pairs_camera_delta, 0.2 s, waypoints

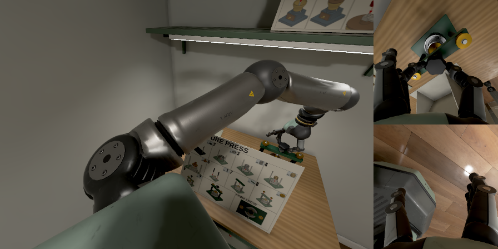R 201 1094 448, 14 79 60, 12 59 -80, 126, tips 0 -75 145, 23 74 147, 0 74 147, -23 74 147. L 472 102 600, 1 75 66, 24 64 -73, 39, tips 0 29 144, 23 -83 143, 0 -28 146, -23 -82 144. Base. Head 58 41. Camera 1498, 0 -76 -65

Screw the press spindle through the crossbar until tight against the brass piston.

R: position x=-1 y=-1 z=+0 rotation rx=+0.1 ry=+0.0 rz=-0.3 thumb thumb_x=+0 thumb_y=+0 thumb_z=+0 index index_x=+0 index_y=+0 index_z=+0 middle middle_x=+0 middle_y=+0 middle_z=+0 ring ring_x=+0 ring_y=+0 ring_z=+0 | L: position x=+0 y=-1 z=+0 rotation rx=+0.0 ry=-1.2 rz=-0.9 grip=-14 thumb thumb_x=+0 thumb_y=-30 thumb_z=-13 index index_x=+0 index_y=+0 index_z=+0 middle middle_x=+0 middle_y=+44 middle_z=-22 ring ring_x=+0 ring_y=-1 ring_z=+0 | base forward=+0 left=+0 turn_left=+0.1 | head pan=-0.1 tilt=+0.0
